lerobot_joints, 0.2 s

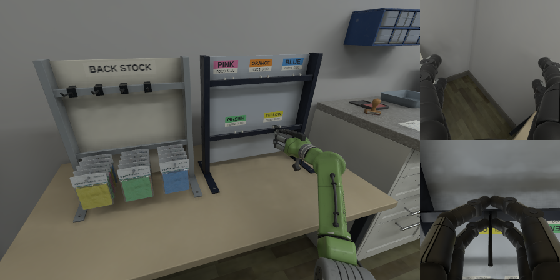R joints 22 33 38 48 63 -54 -117, 834 -354 149, 98 20 -9, -20 98 0, 0, tips 18 -6 146, 18 7 146, -18 8 147, -18 -8 147. L joints 58 23 72 95 122 146 -136, 325 586 371, 52 83 -20, 85 -48 21, 126, tips 18 74 147, 18 -74 147, -18 -74 147, -18 74 147. Torso joints 373. Base. Head -5 27. Camera 124 -8 510, 89 -8 -46, -9 -100 0
{"right_j1.pos": 22.1, "right_j2.pos": 32.8, "right_j3.pos": 38.0, "right_j4.pos": 47.9, "right_j5.pos": 63.5, "right_j6.pos": -54.1, "right_j7.pos": -117.5, "right_grip.pos": 0, "right_thumb_x.pos": 18.4, "right_thumb_y.pos": -5.9, "right_thumb_z.pos": 146.4, "right_index_x.pos": 18.4, "right_index_y.pos": 7.3, "right_index_z.pos": 146.3, "right_middle_x.pos": -18.4, "right_middle_y.pos": 8.4, "right_middle_z.pos": 146.8, "right_ring_x.pos": -18.4, "right_ring_y.pos": -8.5, "right_ring_z.pos": 146.8, "left_j1.pos": 58.1, "left_j2.pos": 23.3, "left_j3.pos": 72.0, "left_j4.pos": 94.9, "left_j5.pos": 121.5, "left_j6.pos": 146.0, "left_j7.pos": -136.2, "left_grip.pos": 100, "left_thumb_x.pos": 18.4, "left_thumb_y.pos": 74.0, "left_thumb_z.pos": 146.6, "left_index_x.pos": 18.4, "left_index_y.pos": -74.1, "left_index_z.pos": 146.5, "left_middle_x.pos": -18.4, "left_middle_y.pos": -74.1, "left_middle_z.pos": 146.5, "left_ring_x.pos": -18.4, "left_ring_y.pos": 74.1, "left_ring_z.pos": 146.5, "t1.pos": 373.4, "forward.pos": 0.0, "left.pos": 0.0, "turn_left.pos": 0.0, "pan.pos": -5.0, "tilt.pos": 27.1}

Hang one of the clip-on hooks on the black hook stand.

{"right_j1.pos": 22.1, "right_j2.pos": 32.8, "right_j3.pos": 38.0, "right_j4.pos": 47.9, "right_j5.pos": 63.4, "right_j6.pos": -54.2, "right_j7.pos": -117.4, "right_grip.pos": 10, "right_thumb_x.pos": 18.4, "right_thumb_y.pos": -16.1, "right_thumb_z.pos": 146.8, "right_index_x.pos": 18.4, "right_index_y.pos": 16.3, "right_index_z.pos": 146.7, "right_middle_x.pos": -18.4, "right_middle_y.pos": 15.9, "right_middle_z.pos": 146.3, "right_ring_x.pos": -18.4, "right_ring_y.pos": -16.0, "right_ring_z.pos": 146.3, "left_j1.pos": 58.1, "left_j2.pos": 23.3, "left_j3.pos": 72.0, "left_j4.pos": 94.9, "left_j5.pos": 121.5, "left_j6.pos": 146.0, "left_j7.pos": -136.2, "left_grip.pos": 100, "left_thumb_x.pos": 18.4, "left_thumb_y.pos": 74.0, "left_thumb_z.pos": 146.6, "left_index_x.pos": 18.4, "left_index_y.pos": -74.1, "left_index_z.pos": 146.5, "left_middle_x.pos": -18.4, "left_middle_y.pos": -74.1, "left_middle_z.pos": 146.5, "left_ring_x.pos": -18.4, "left_ring_y.pos": 74.1, "left_ring_z.pos": 146.5, "t1.pos": 373.4, "forward.pos": 0.0, "left.pos": 0.0, "turn_left.pos": 0.0, "pan.pos": -5.1, "tilt.pos": 27.2}
